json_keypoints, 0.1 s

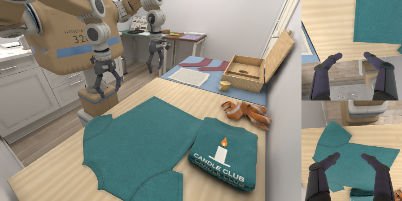R 291 -111 154, 0 0 -100, 8 100 0, 55, tips 0 -39 146, 0 33 147. L 349 164 181, -1 0 -100, -8 -100 0, 55, tips 0 40 147, 0 -33 147. Base. Camera 740 -439 468, -48 67 -57, 82 57 -1
{"right": {"points": [291.0, -110.3, 273.7, 287.7, -147.8, 153.8, 293.7, -73.3, 153.7], "thumb": [0.0, -38.6, 145.9], "index": [0.0, 32.7, 146.6]}, "left": {"points": [350.2, 163.9, 300.9, 346.6, 126.8, 180.8, 352.4, 202.1, 181.1], "thumb": [0.0, 39.6, 146.5], "index": [0.0, -32.5, 147.1]}, "base": [0.0, 0.0, 0.000]}

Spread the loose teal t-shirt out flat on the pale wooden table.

{"right": {"points": [277.2, -124.9, 250.5, 273.8, -155.6, 130.6, 279.7, -94.8, 130.4], "thumb": [0.0, -31.6, 144.9], "index": [0.0, 19.7, 143.6]}, "left": {"points": [348.9, 152.9, 270.6, 345.9, 122.8, 150.7, 351.6, 182.3, 150.5], "thumb": [0.0, 33.6, 145.5], "index": [0.0, -20.5, 144.1]}, "base": [0.0, 0.1, 0.001]}
